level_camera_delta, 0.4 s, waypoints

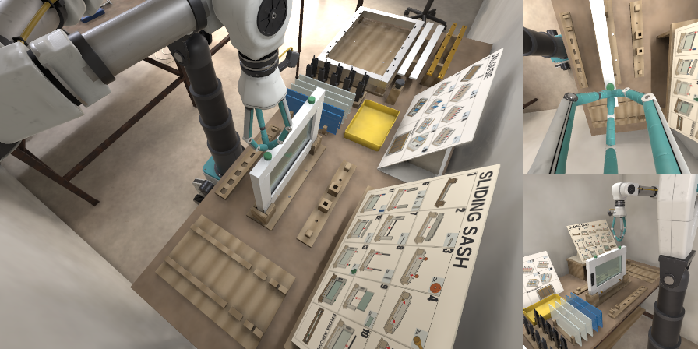R -20 454 345, 0 100 0, 30 0 -95, 0, tips 0 -4 200, 4 3 200, -5 3 200. Base. Camera 1590, -6 86 51, 100 7 0

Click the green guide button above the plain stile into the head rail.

R499489500500500500500t500496499i502501499m498501499 B500500500
